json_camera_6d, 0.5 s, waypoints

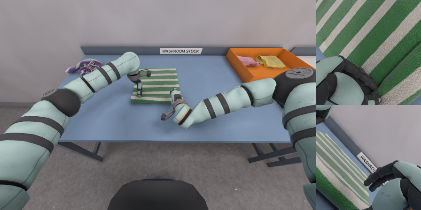R 79 -36 571, -2 9 100, -3 -100 9, 46, tips 12 10 105, 18 69 106, 4 69 105. L -105 -57 609, 2 94 34, 3 34 -94, 7, tips 13 -29 104, 18 -47 105, 3 -50 105. Base. Head 0 40. Camera 1279, 0 -60 -80
{"right": {"position": [0.079, -0.036, 0.571], "rotation": [-0.999, 0.031, -0.026, -0.033, -0.996, 0.086], "gripper": 0.046, "thumb": [0.012, 0.010, 0.105], "index": [0.018, 0.069, 0.106], "middle": [0.004, 0.069, 0.105]}, "left": {"position": [-0.105, -0.057, 0.609], "rotation": [0.999, -0.025, 0.021, 0.029, 0.344, -0.939], "gripper": 0.007, "thumb": [0.013, -0.029, 0.104], "index": [0.018, -0.047, 0.105], "middle": [0.003, -0.050, 0.105]}, "base": [0.000, 0.000, 0.000], "head": [0.000, 0.700]}

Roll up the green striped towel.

{"right": {"position": [0.079, -0.026, 0.585], "rotation": [-0.999, 0.030, -0.025, -0.032, -0.996, 0.087], "gripper": 0.046, "thumb": [0.012, 0.010, 0.105], "index": [0.018, 0.069, 0.106], "middle": [0.004, 0.069, 0.105]}, "left": {"position": [-0.105, -0.057, 0.609], "rotation": [0.999, -0.025, 0.021, 0.029, 0.343, -0.939], "gripper": 0.006, "thumb": [0.013, -0.029, 0.104], "index": [0.018, -0.047, 0.105], "middle": [0.003, -0.050, 0.105]}, "base": [0.000, 0.000, 0.000], "head": [-0.001, 0.700]}
